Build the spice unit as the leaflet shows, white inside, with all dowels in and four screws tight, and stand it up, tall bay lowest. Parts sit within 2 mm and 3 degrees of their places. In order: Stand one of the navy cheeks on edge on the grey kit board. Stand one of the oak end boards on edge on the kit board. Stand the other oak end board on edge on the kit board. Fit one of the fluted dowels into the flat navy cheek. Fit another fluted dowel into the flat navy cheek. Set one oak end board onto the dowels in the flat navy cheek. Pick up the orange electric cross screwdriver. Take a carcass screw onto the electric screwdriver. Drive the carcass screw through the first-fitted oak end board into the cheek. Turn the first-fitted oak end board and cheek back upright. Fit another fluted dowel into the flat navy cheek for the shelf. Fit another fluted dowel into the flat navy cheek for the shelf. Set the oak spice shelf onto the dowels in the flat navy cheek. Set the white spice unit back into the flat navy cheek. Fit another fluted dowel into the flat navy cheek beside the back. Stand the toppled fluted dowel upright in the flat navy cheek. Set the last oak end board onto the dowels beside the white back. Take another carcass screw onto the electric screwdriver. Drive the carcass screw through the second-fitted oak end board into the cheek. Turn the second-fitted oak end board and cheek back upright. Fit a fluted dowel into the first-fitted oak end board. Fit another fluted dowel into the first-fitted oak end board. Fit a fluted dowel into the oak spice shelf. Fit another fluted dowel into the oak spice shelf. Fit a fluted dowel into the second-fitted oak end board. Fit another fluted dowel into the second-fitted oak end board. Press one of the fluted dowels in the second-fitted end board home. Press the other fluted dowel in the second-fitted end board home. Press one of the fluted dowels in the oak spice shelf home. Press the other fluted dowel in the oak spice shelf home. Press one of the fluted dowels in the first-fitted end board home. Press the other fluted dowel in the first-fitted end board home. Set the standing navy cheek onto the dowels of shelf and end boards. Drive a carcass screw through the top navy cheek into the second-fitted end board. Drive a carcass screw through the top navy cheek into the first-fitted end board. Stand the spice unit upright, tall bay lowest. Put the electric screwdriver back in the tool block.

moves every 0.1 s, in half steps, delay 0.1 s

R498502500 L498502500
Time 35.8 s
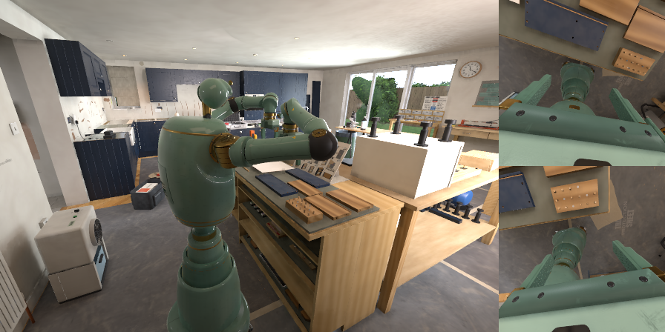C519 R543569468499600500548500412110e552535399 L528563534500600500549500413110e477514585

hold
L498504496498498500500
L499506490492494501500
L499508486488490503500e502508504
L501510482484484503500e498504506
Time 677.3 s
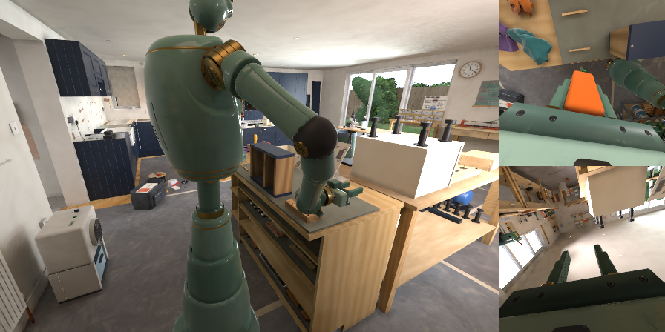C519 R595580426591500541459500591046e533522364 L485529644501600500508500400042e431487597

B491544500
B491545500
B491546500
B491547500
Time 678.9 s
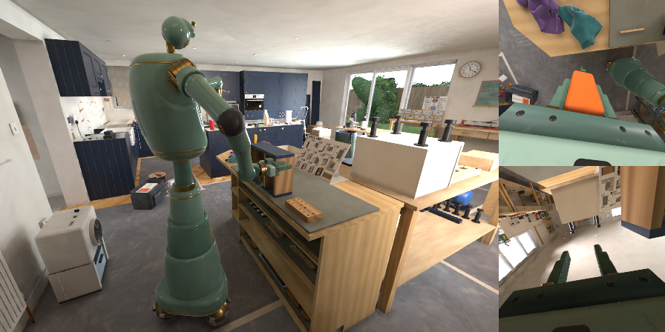C519 R545580493591500541459500591046e483522431 L436529712501600500508500400042e382487664

B492543500
B492541499
B492540499
B492539500
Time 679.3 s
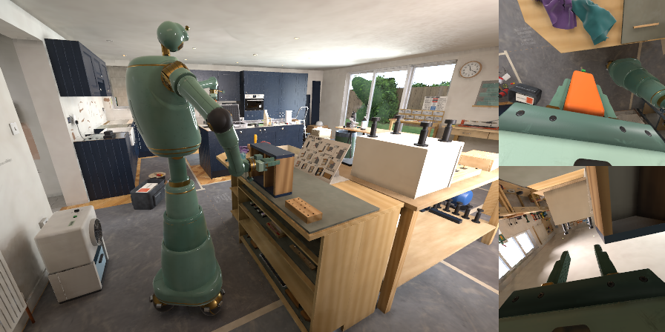C519 R534580508591500541459500591046e472522446 L425529728501600500508500400042e371487680

B493537500
B493535500
B493533500
B494532500
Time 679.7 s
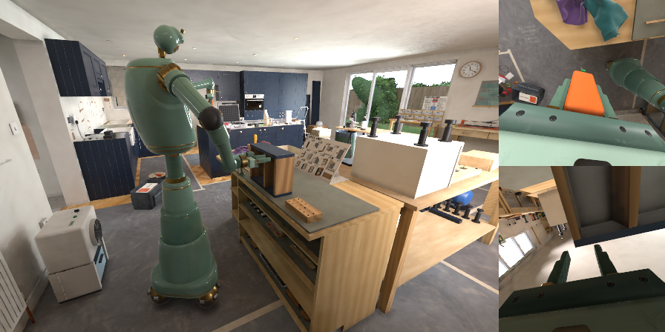C519 R524580522591500541459500591046e462522460 L415529741501600500508500400042e361487694

B494530500
B494528500
B495525499
B496523499
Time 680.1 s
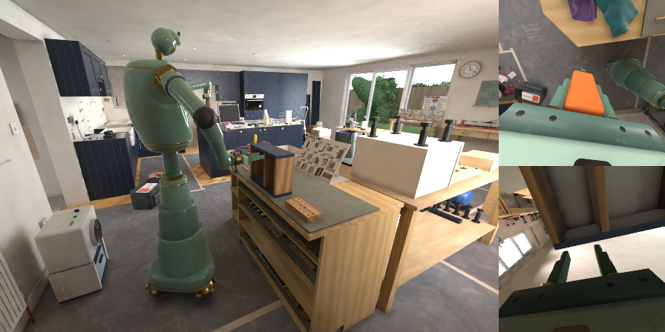C519 R516580533591500541459500591046e454522471 L407529752501600500508500400042e353487704

B496521500
B496519500
B497516500
B498513500
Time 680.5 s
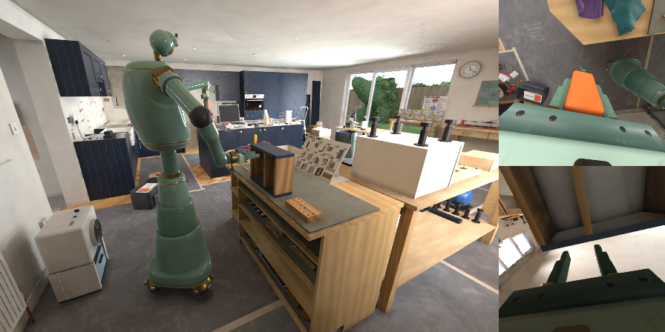C519 R511580540591500541459500591046e448522478 L402529760501600500507500400042e348487712

B498512500
B498509500
B499506500
hold
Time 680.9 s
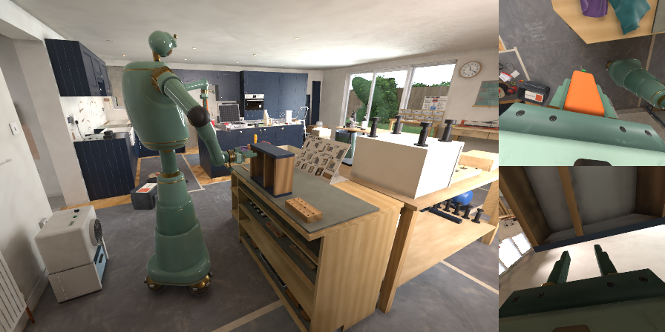C519 R508580545591500541459500591046e445522483 L399529764501600500507500400042e345487717

hold
hold
hold
R498514500e486518493 L498512500e502512500
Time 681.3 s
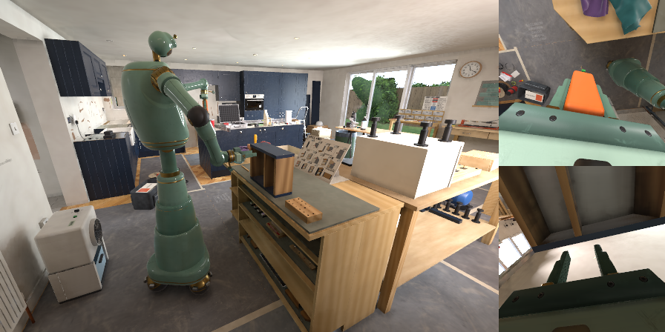C519 R507580545591500541459500591046e445522483 L399529764501600500507500400042e345487717

R498528500e477540488 L498528500e502530500
R498542500e475554488 L498542500e502542500
R500554498e476560494 L500550498e500548500
R500554498e480558497 L500550498e500546500
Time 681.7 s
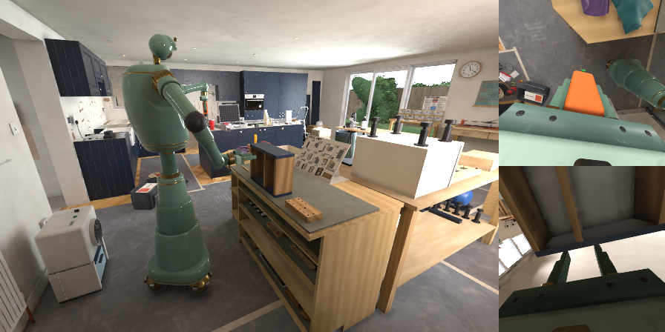C519 R507586545591500541459500591046e441529482 L398534764501600500507500400042e345493717

R498546500e486552495 L500544498e500542500
R498544498e488548495 L498542500e500542500
R500544498e488548495 L498542500e502542500
R500544498e488550497 L500542498e502542502
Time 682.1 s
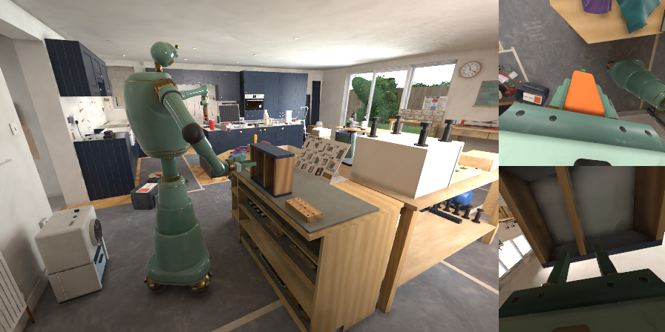C519 R507596545591500541459501591046e437541481 L399544764501600500507500400042e345503717

R500544500e488548497 L500540498e500540502
R498544500e486548497 L498542500e500540502
R498542500e486548495 L498538500e500540502
R500534500e487546491 L498532498e502540502
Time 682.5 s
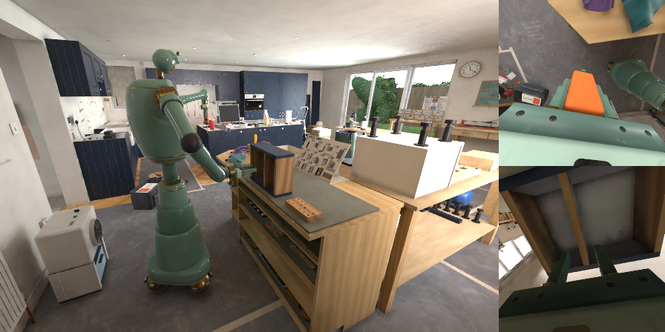C519 R507605545591500541459501591046e435552480 L399553764501600500507500400042e344512717

R500524498e485536491 L500520498e502530502
Re486518493
hold
hold
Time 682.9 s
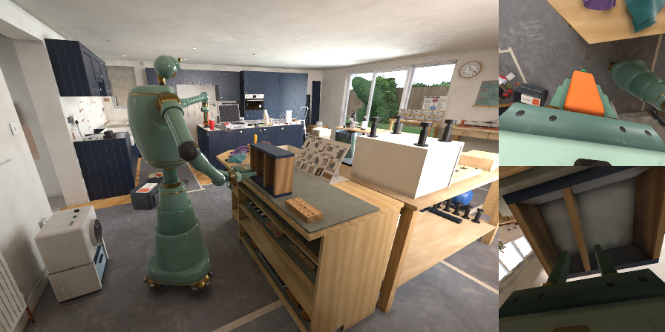C519 R507610545591500541459501591046e432559478 L399558764501600500507500400042e345518718

R498504500
hold
R504504500
R514506503
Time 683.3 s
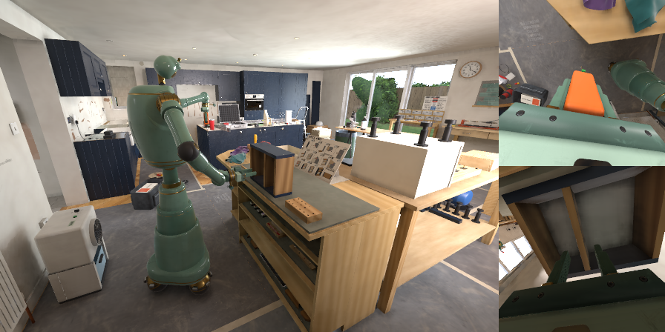C519 R507609545591500541459501591046e431559478 L399558764501600500507500400042e345518718

R528506508
R545506515
R559508520
R566506525500500502500
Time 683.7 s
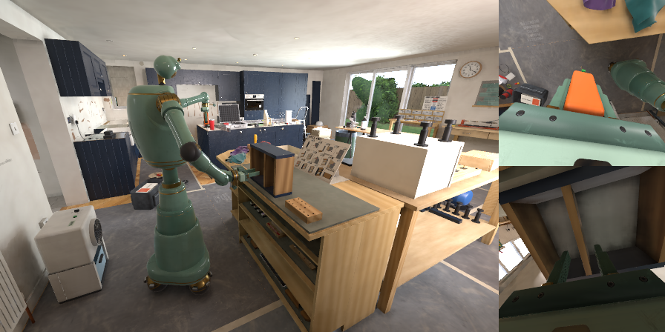C519 R513610547591500541459501591046e434561482 L399558764501600500507500400042e345518718

R572506529
R572504531
R570502531
R564502527
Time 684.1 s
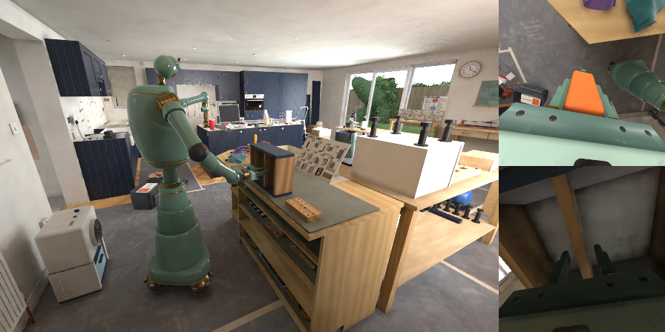C519 R529611553591500541459500591046e441564491 L399558764501600500507500400042e345518718

R553504522
R533504514
R518504507
R506502502
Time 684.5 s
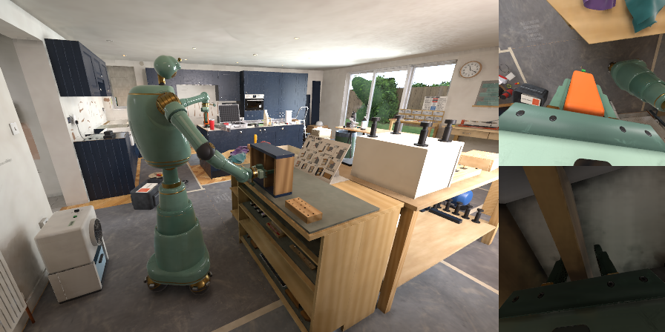C519 R540611558591500541459500591046e447565501 L399558764501600500507500400042e345518718

hold
hold
hold
R500504498498500500460
R500504498498500500460
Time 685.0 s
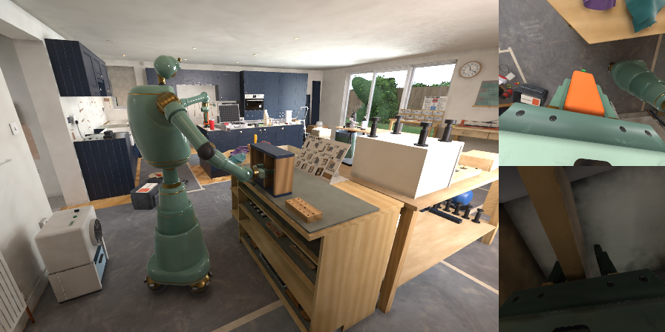C519 R541610559591501541459500591046e447565502 L399558764501600500507500400042e345518718

R500504500500500500466
R498504500
hold
hold
hold
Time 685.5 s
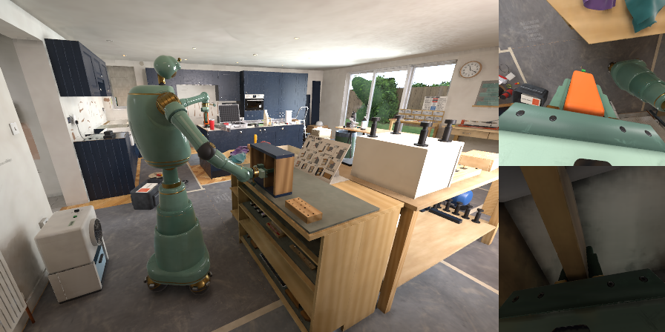C519 R541610558591501541459501591018e447565502 L399558764501600500507500400042e345518718

R498498504498500498500
R495492508494500498500
R491478517488500493500
R486464527481498491500
R485454535475498486500
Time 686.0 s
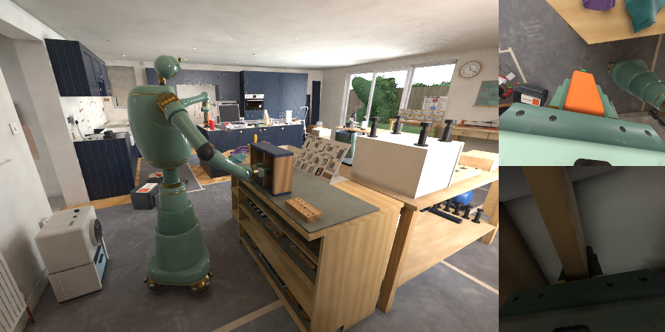C519 R540609560592501539461505592018e446565500 L399557764501600500507500400042e345518718

R483452541473496486500
R483450543471496486500e509482489
R481452545471496484500
R479456547471496484500 L496502500
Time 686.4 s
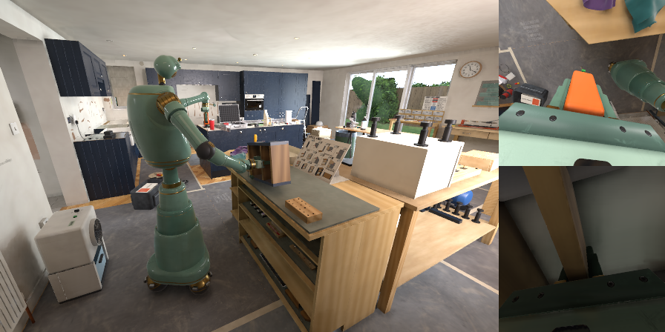C519 R537599567592501539462525589018e446563498 L399558764501600500507500400042e345518718

R479460547471496486500
R478462551471496486500
R476466550471496486500
R476470552471496486500
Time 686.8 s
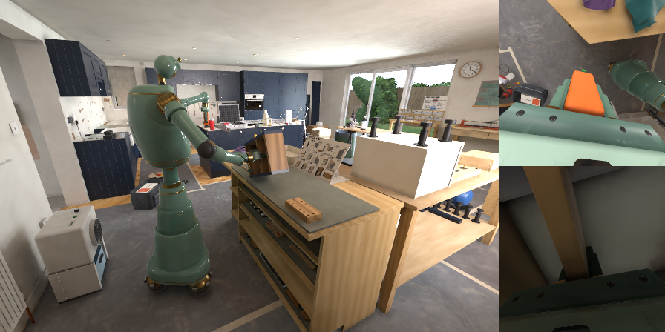C519 R533591576592501539464544582018e448562498 L399558764501600500507500400042e344518718

R474472552471496486500
R474474552473496486500
R474476554473494486500
R474476552471494486500
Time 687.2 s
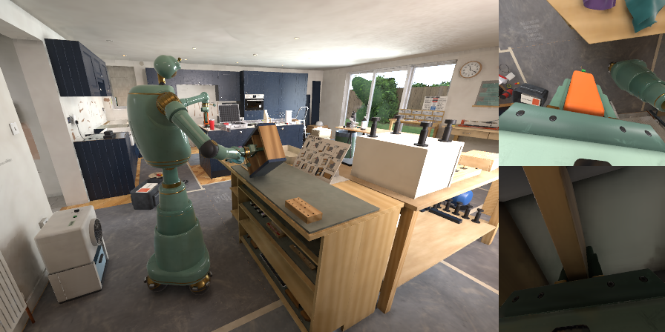C519 R529585587592501539469562572018e450563503 L399558764501600500507500400042e344518718

R477476548473494486500
R479472541473496486500
R484464533473496486500
R492460524473498486500
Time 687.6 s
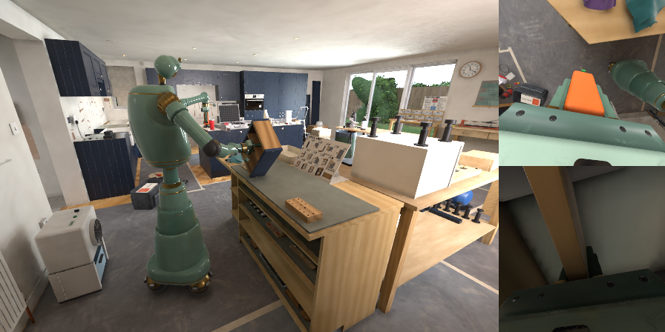C519 R524582598591502540473578557018e452563509 L399558765501600500508500400042e344518718

R501458514479500484500
R508460507485500485500
R510472501483500487500
R515486491481500487500
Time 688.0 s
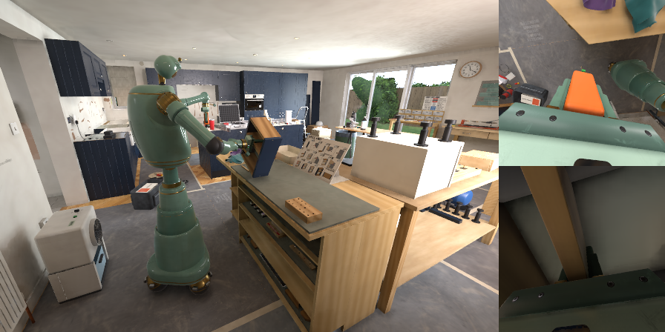C519 R525577601591503541480590539018e455560510 L399558764501600500507500400042e344518718

R517494485483500485500
R517502483483500487500
R517504485481502489500
R513510491479502488500e512488505
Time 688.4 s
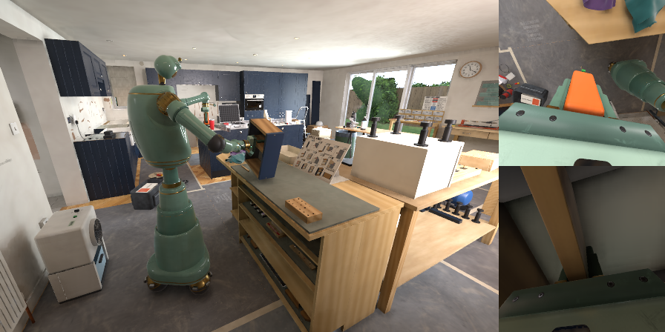C519 R529578598591501541489597523018e458557510 L399558764501600500507500400042e344518718

R510514497479500488500
R504516504483500489500
R500520506485500491500
R493520508488500493500
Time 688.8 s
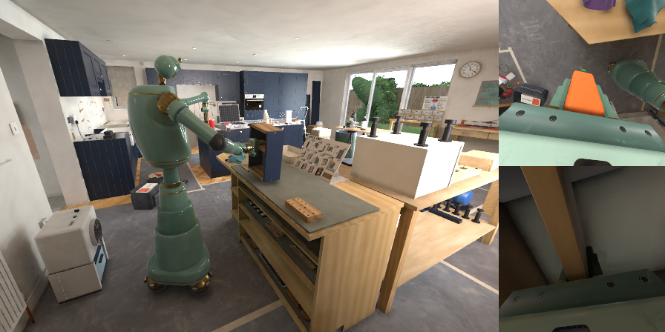C519 R532583598591500541497600506018e459556512 L399558764501600500507500400042e344518718

R494516506492500495500
R494512504496500496500
R494510500
R496510498
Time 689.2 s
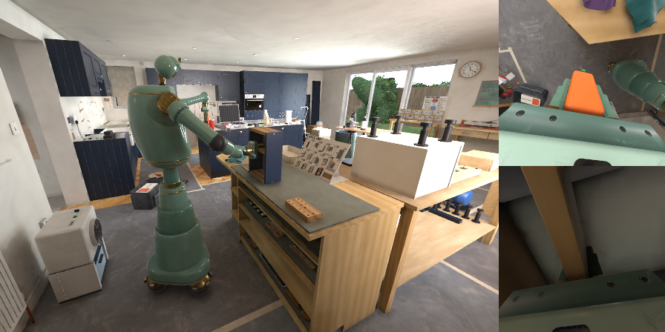C519 R532587600591500541500600500018e459558515 L399558764501600500507500400042e344518718

R496508500
R496506500
R494504498
R496504498
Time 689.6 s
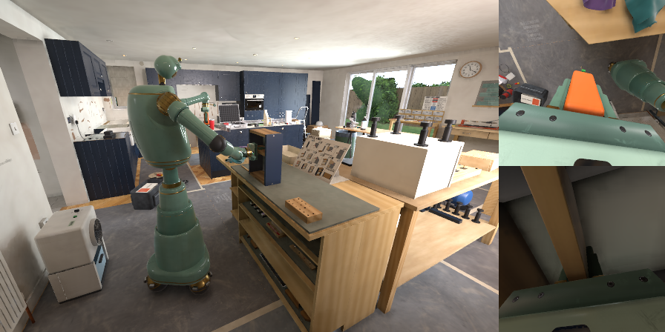C519 R531590600591501541500600499018e458559516 L399558764501600500507500400042e344518718

R498504496
hold
hold
hold
R498494498
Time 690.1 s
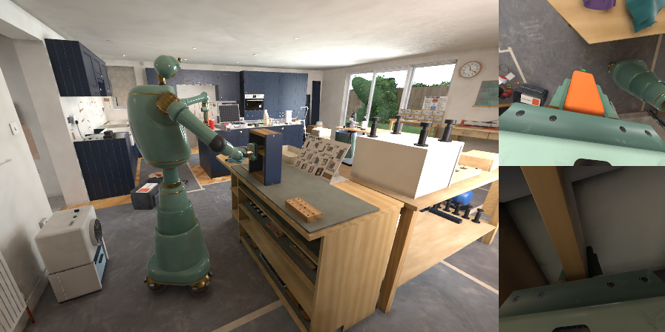C519 R531590600591500541500600499018e458559517 L399558764501600500507500400042e344518718

hold
hold
hold
R496492498
hold
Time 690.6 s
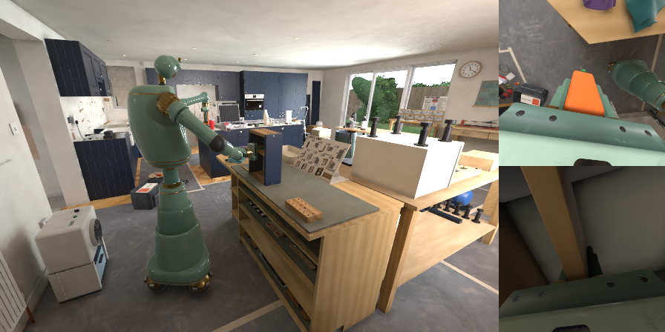C519 R531590600591501541500600499018e458559517 L399558764501600500507500400042e344518718

hold
hold
hold
hold
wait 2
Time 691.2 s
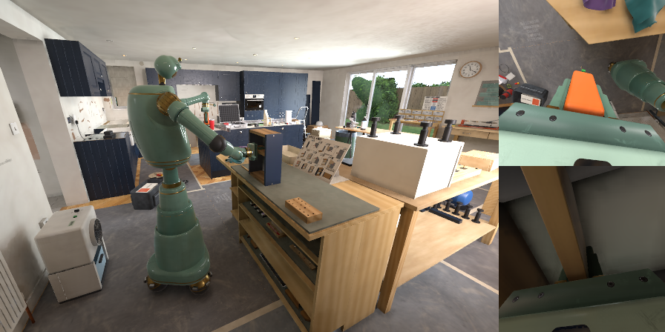C519 R531590600591501541500600499018e458559516 L399558764501600500507500400042e344518718

hold
R496500498500500500528 L494498502500494500500
L494494504500486500500
L495492508500474500500
R494512498 L499490510500464500500
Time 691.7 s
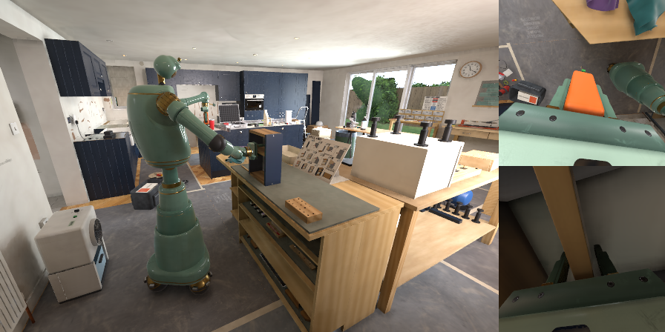C519 R531589600591500541500600499046e459558516 L398557765501600500515500401042e345518718

R490516495 L501488510500460500500
R483518489 L499486512500458500500
R467512482 L497484512500458500500
R454508477 L497484512502456500500
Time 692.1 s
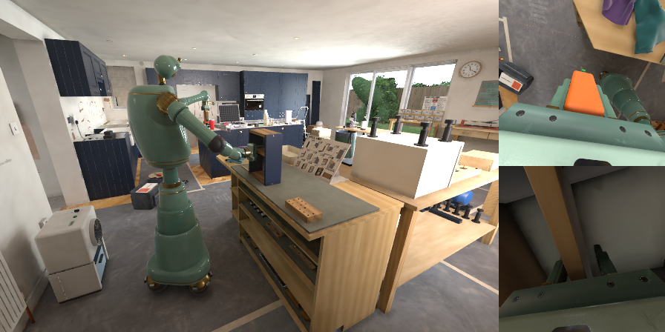C519 R528591599591501541500600499046e458559515 L398554768501600500545500411042e348516718

R450506474 L497486512502456500500
R446504474 L497486512500458500500
R442504474 L497486514500458500500
R440504472 L497486514500456500500
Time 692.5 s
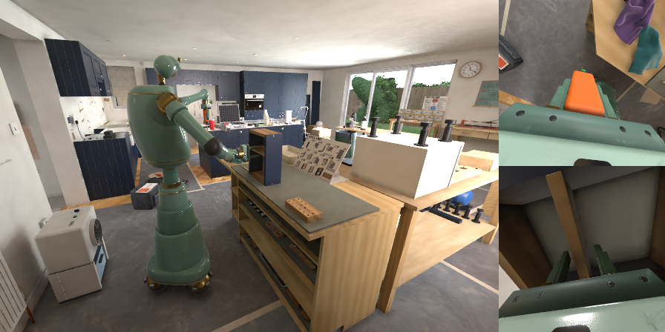C519 R517591593591501541499600499046e454561508 L398551771500600501571500430042e350514718

R440504472 L499486512500458500500
R444504472 L499486510502462500500
R457504479 L497490508502472500500
R471504486 L498494504500482500500
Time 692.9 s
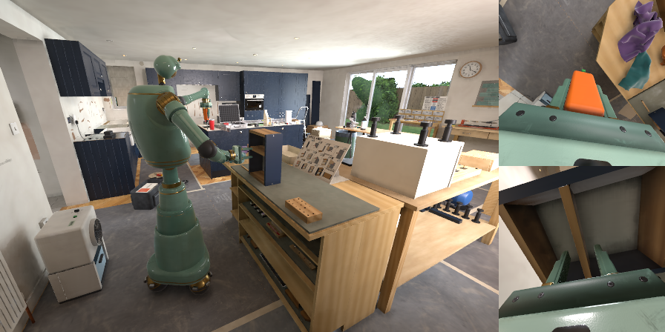C519 R504591588591501541499600499046e449562500 L398548774500600501589501455042e354512718

R484504493 L500498502
L500500500500498500500
hold
hold
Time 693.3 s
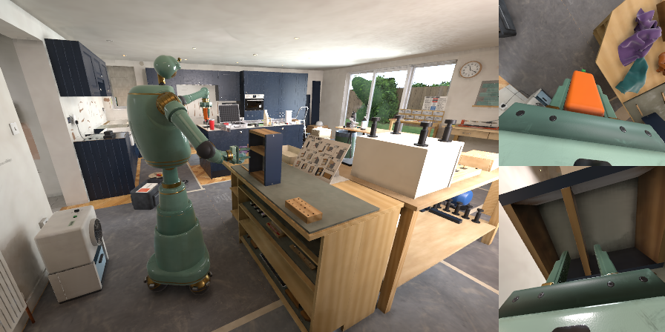C519 R501591587591501541500600499046e447563498 L398547774500600501592500460042e355511718

hold
B500502498
L500502498 B499506494
B499511489
B499516484
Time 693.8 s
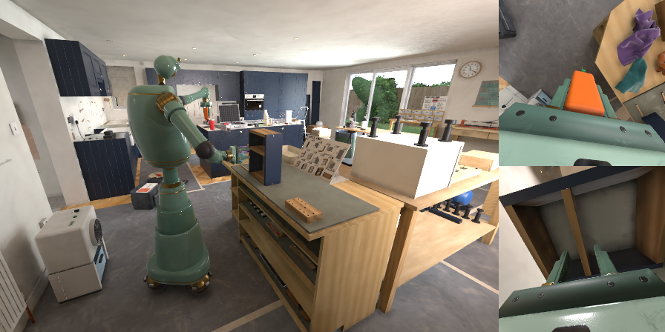C519 R501592586592501540499600499046e446563498 L399547775500600501591501459042e356511719

L498502502 B498520480
B498525475
B498529472
B498532468
